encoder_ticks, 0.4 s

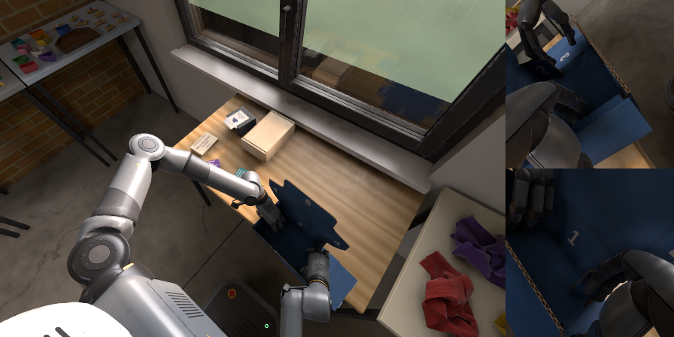R joints -20 20 -31 124 -3 -52 17, 430 -123 772, 13 7 -99, 94 30 15, 51, tips 17 12 123, 27 80 125, 6 81 124, -16 81 121. L joints 69 57 -100 104 108 -30 -52, 465 97 750, 0 5 -100, 8 100 5, 65, tips 17 -6 123, 27 -87 125, 6 -86 124, -16 -88 121. Torso joints 651. Base. Camera 234 -92 1672, 37 37 -85, 62 -78 -7
1824,2280,1692,3456,2012,1453,2242,51,17,12,123,27,80,125,6,81,124,-16,81,121,2838,2692,916,3236,3271,1707,1455,65,17,-6,123,27,-87,125,6,-86,124,-16,-88,121,651,0,0,2048

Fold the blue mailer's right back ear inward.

1874,2145,1626,3352,1768,1375,2434,52,17,12,123,27,80,125,6,81,124,-16,81,121,2845,2670,891,3219,3243,1712,1486,72,17,-6,123,27,-92,125,6,-97,126,-16,-88,121,649,0,0,2048
